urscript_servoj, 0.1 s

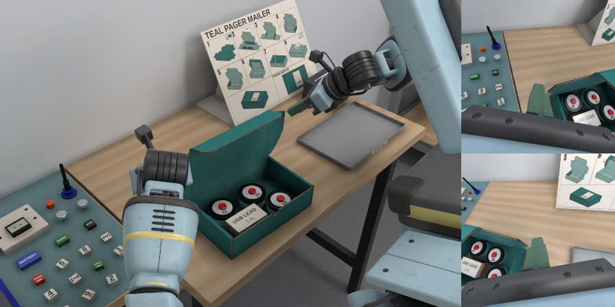R joints 117 49 -94 114 -122 59 -125, 585 -173 176, 67 23 -71, 34 -94 0, 0. L joints 88 52 -56 103 66 -65 17, 617 241 174, 62 -34 -71, -49 -87 -1, 0. Torso joints 450. Base. Camera 0 658 824, 55 -56 -62, -71 -70 1
servoj([2.0459, 0.8630, -1.6474, 1.9912, -2.1325, 1.0280, -2.1738]) # right
rq_move(255) # right
servoj([1.5362, 0.9112, -0.9776, 1.8060, 1.1564, -1.1289, 0.2947]) # left
rq_move(255) # left
set_torso([0.450])
set_base([0.000, 0.000, 0.0000])

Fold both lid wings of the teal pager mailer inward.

servoj([2.0512, 0.8059, -1.6521, 1.9520, -2.1357, 1.0337, -2.1541]) # right
rq_move(254) # right
servoj([1.5586, 0.8655, -0.9960, 1.7885, 1.1326, -1.1419, 0.3223]) # left
